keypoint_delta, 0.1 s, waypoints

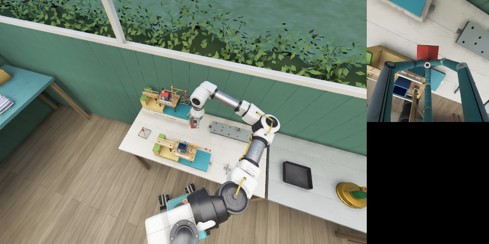R 80 873 494, 0 100 0, 92 0 -39, 10, tips 0 -13 198, 9 6 199, -9 5 199. Base. Camera 1101, 0 86 51, 100 0 0

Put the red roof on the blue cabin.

R491497488510500498489500499t500509498i489491495m511492495 B500500500
